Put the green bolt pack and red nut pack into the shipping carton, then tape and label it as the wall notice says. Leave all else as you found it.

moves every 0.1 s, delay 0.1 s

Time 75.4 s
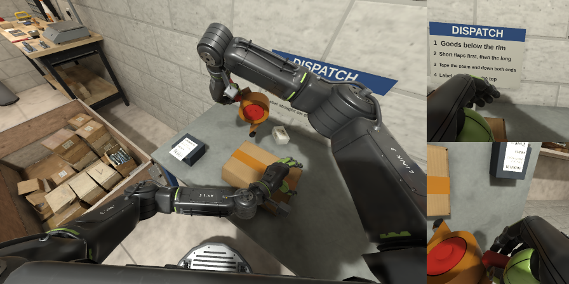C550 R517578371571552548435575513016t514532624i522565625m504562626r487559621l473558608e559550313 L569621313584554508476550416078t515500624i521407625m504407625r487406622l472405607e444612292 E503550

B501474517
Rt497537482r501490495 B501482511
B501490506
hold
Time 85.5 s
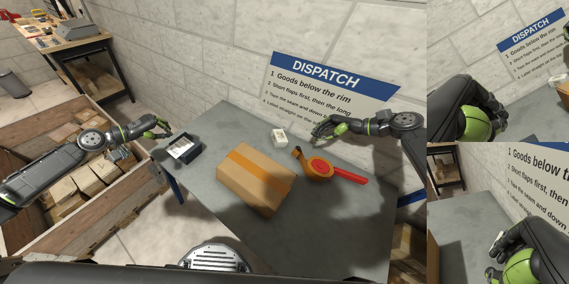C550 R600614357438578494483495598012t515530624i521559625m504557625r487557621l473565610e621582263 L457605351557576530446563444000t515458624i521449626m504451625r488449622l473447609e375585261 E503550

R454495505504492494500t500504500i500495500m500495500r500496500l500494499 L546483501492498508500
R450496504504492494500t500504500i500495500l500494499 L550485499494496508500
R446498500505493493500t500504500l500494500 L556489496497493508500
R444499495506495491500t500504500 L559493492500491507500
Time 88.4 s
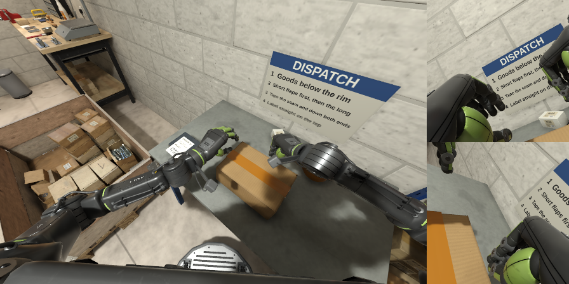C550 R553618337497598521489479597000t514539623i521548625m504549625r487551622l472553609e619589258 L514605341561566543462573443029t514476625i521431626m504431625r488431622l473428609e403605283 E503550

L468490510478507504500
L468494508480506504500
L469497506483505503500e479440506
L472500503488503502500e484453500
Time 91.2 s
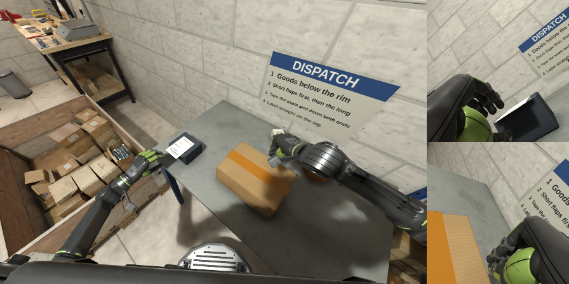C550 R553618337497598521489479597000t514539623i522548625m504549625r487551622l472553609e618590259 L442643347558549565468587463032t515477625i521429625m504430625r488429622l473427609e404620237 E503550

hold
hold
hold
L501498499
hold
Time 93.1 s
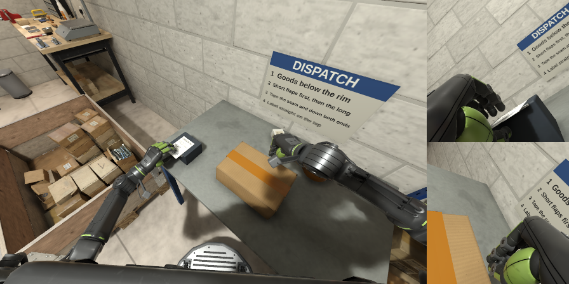C550 R553618337497598521489479597000t514539623i522548625m504549625r487551622l472553609e619589259 L453642358558548566468588464023t515472624i521434625m504433625r488433622l473431609e412624247 E503550

Ri500501500 Lt500496500i500505500m500505500r500505500l500505500
Lt500497500i500505500m500505500r500505500l500505500
Lt500497500i500505500m500505500r500505500l500505500
Lt500497500i500505500m500506500r500505500l500505500
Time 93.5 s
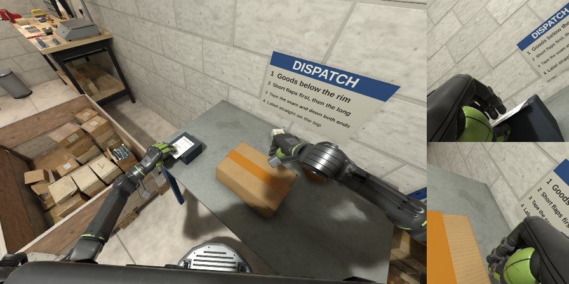C550 R553618337497598521489479597000t514539623i522548625m504549625r487551622l472553609e619589259 L453642358558548566468588464013t515468624i521440625m504440626r488439622l473437609e412624247 E503550

Lt500496500i500505500m500506500r500505500l500505500
Ri500502500 Lt500496500i500505500m500506500r500505500l500505500
Lt500496501i500505500r500505500l500505500
Lt499500500i500502500m500502499r500506500l500505500
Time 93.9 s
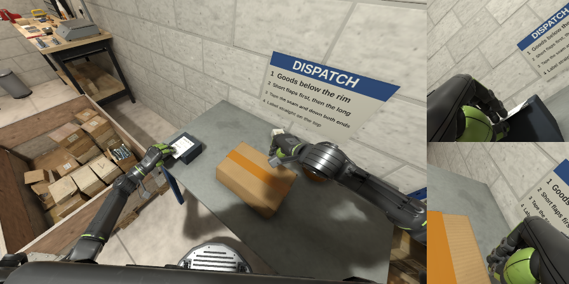C550 R553618337497598521489479597000t514539623i521548625m504549625r487551622l472553609e619589259 L453642358558548566468588464003t515464624i521446626m504446626r488446622l473444609e412624247 E503550

Lt500493497i499504498m500503498r500506500l500505500
Lt501486494i499506496m500504497
Lt502482493i499508496m500505497r500503498
Lt502485494r501505498
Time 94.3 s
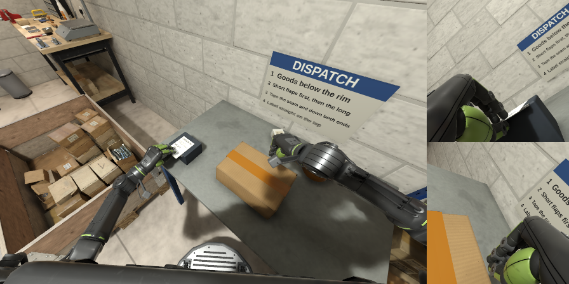C550 R553618337497598521489479597000t514539623i521548625m504549625r487551622l472553609e619589259 L453642358558548566468588464001t515463624i521448625m504447626r487450623l473449609e412624247 E503550

R499499499 L500501499499500500500t502486495m501505498l500501500
Lr501505498
hold
L499500499r501505497
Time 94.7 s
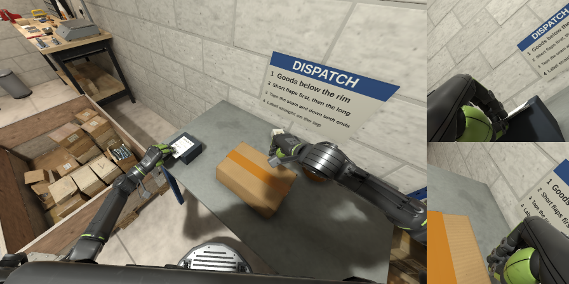C550 R553618337497598521489479597000t514539623i521548625m504549625r487551622l472553609e618590259 L453642358558548566468588464000t515461623i521448625m504448625r487450623l473451609e412624247 E503550

L497494497
L494486493
L490475489
L489468486e476488486
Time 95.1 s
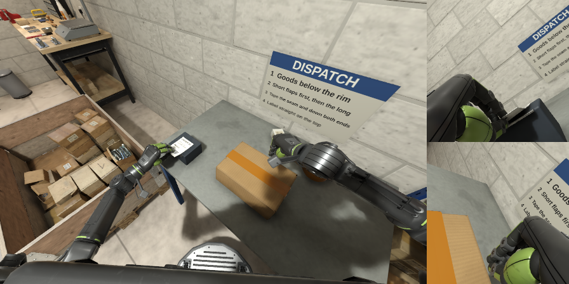C550 R553618337497598521489479597000t514539623i521548625m504549625r487551622l472553609e618590258 L451638356558549566468587463000t516460623i521448625m504449625r487453621l473451609e409623245 E503550

L488464487i500508497m500504498r500500501
L490463489499501500500
L499459497491507502500
L510457506483512504500
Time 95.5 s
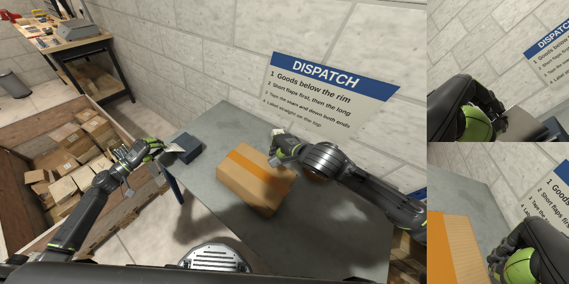C549 R553618337497598521489479597000t514539623i521548625m504549625r487551622l472553609e619590259 L447623351559551563467586462000t516459623i522448625m504449625r488454621l473451609e399617240 E503550

L518462510481512505500
L522471510482509506500e467445547
L526473510483508506500e483455546
L532475510485505507500e495466545
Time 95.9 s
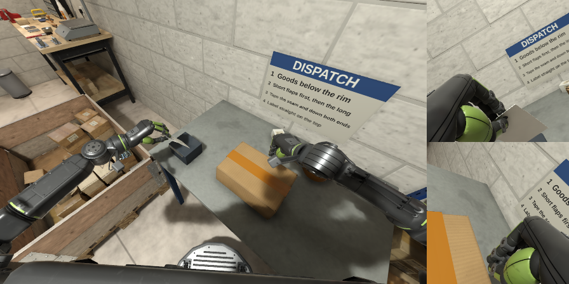C550 R553618337497598521489479597000t514539623i521548625m504549625r487551622l472553609e619590259 L454611354562568540454572449000t516459623i522449625m504449625r488454621l473451609e379594257 E503550

L539479509486503508500e506479544
L543482508487501508500e516489544
L549485505490498508500e522495542
L554489501493496508500e528502540
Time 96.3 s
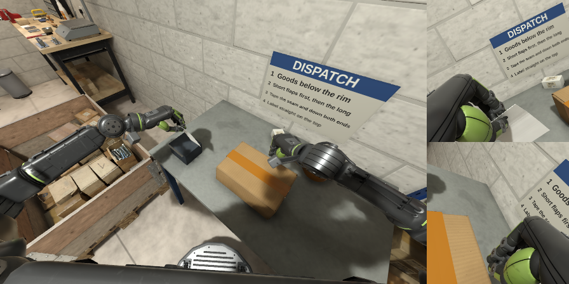C550 R553618337497598521489479597000t514539623i521548625m504549625r487551622l472553609e619590258 L472602357554582519442552437000t516459623i522449625m504449625r488454621l473451609e380584276 E503550

Ri501502500 L556493496497493507500e534513535
L557496490502491506500
L556500483506489504500e543529520
L553504477511488501500
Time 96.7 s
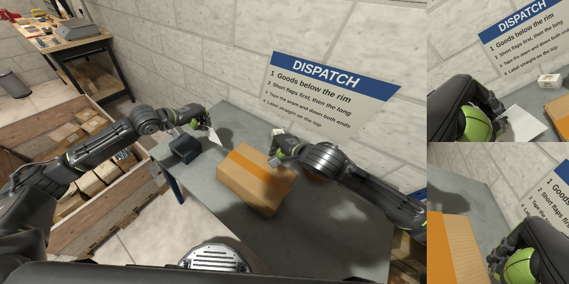C550 R553618337497598521489479597000t514539623i522548625m504549625r487551622l472553609e619589258 L493600355544588520443544431000t516459623i522449625m504449625r488454621l473451609e394588291 E503550

L549508472515489498500
L543511469518491494500
L537513467521493491500
L529516470523497489500
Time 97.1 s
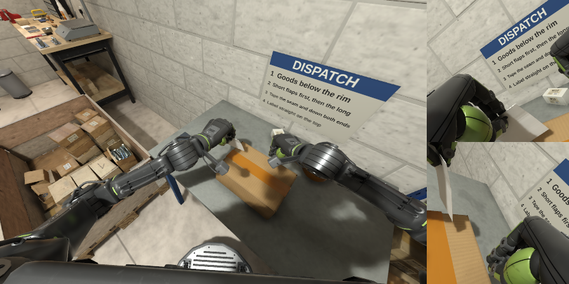C550 R553618337497598521489479597000t514539623i522548625m504549625r487551622l472553609e618589258 L516603343543577546458563435000t516459623i522448625m504449625r488454621l473451609e414608288 E503550

L522518475524501488500t500489496r500501499
L515520482522504489500e519530436
L510518489518506490500e523522441
Ri500502500 L505516495512507494500e524515453
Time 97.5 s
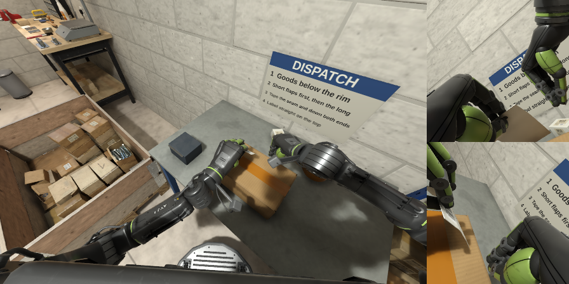C550 R553618337497598521489479597000t514539623i522548625m504549625r487551622l472553609e618590259 L526609335556550566471586459000t516459623i522449625m504449625r488455620l473451609e425626263 E503550

L501511498e515507474
L498503499502501500500e505502492
hold
hold
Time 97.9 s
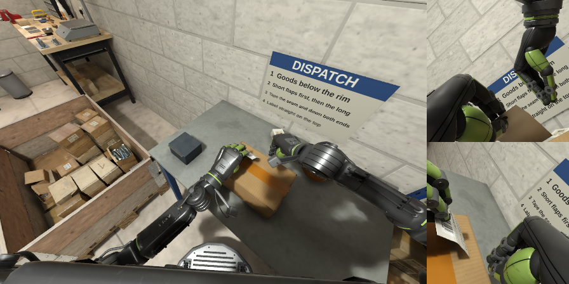C550 R553618337497598521489479597000t514539623i522548625m504549625r487551622l472553609e618590259 L527612335560543567472590467000t516460623i522449625m504449625r488455620l473451609e431629250 E503550

R493501502502495500500 L497507496501499501500t501484494i498511496m500506497
R488505505504490501500 L495516493502499501500t503472486i498517492m501509495r501502499
R485507506506488502500 L495520492502499501500t504466480i498521489m501511494r501503499
R484508506506487502500 L495520492502499502500t505465480i499522488m501512494
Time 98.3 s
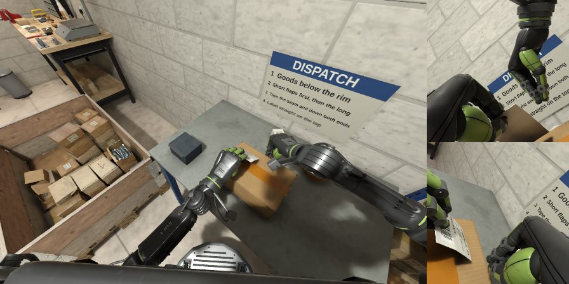C550 R550620339494597524480475595000t514539623i522548625m504549625r487551622l472553609e618590258 L526617333559542569472591469000t515458623i519449625m505449625r488456620l473451609e436630242 E503550

R483508507506487502500 L494519492i499523488
R483508508506487502500 L493519492t504467481i499523488m498513493
R483508507506487502500 L493517493i498522488m496514492e513496482
R483509507505488501500 L494515494e504497490
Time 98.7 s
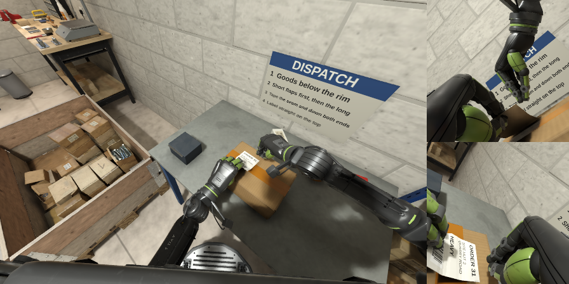C549 R542623343486594531463466587000t514539623i522548625m504549625r487551622l472553609e617592258 L523625331558542570470591470000t516458623i521449625m507449626r489458619l473451609e448630227 E503550

R485515508503493501500 L495508496
R487522508 L497504499500499501500t505467481r501502499
R491522505 Lr501505497
R496518502 Lt503474487i498517492m498511494r501504498
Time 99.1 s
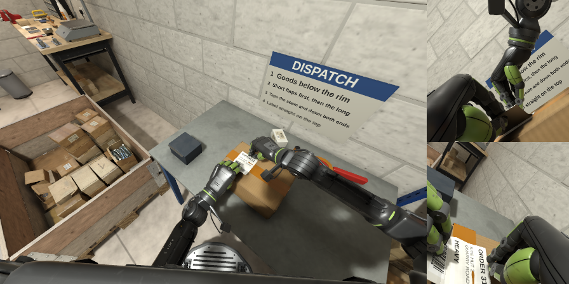C549 R536631346482593532456463582000t514539623i522548625m504549625r487551622l472553609e614596260 L522628329557542571470591471000t516458623i521449625m507449626r488455621l473451609e449629224 E503550

R499511500501500500500 Lt501491497i499506498m499504499r500501499
R500510499t501508497i500498499m500498499 Lt500501500i499499500m501499500r500498500l500499500
R500510500499500499500t503522490i499490495m501494497 Lt499503500i499497500m503496500r500496500l500496500
Rt506533480i498482490m501490494 Lt499505500i500495500m502495500r500495500l500495500
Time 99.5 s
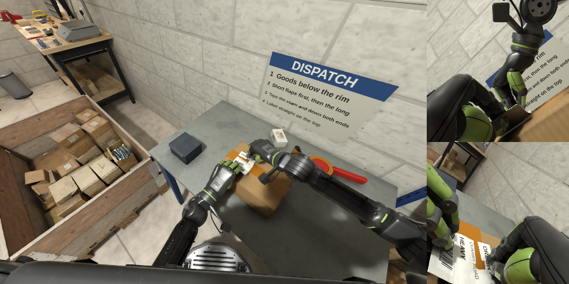C549 R536634347481592534456461581000t513542622i522549625m504550625r487551622l472553609e612598260 L522629330557542571470591470000t516459623i521448626m505448626r488454621l473451609e449629225 E503550

Rt506532479i497483489m501489493 Lt499512501i500487500m501488500r500488501l500487500
Rt506531480m500489494 Lt499514501i500490500m499490500r499484501l499488500
Ri499481489 Lt498513501m498493500l500493500
Rt508530482i499481490m502490496 Lt497509500m498498500l500494500
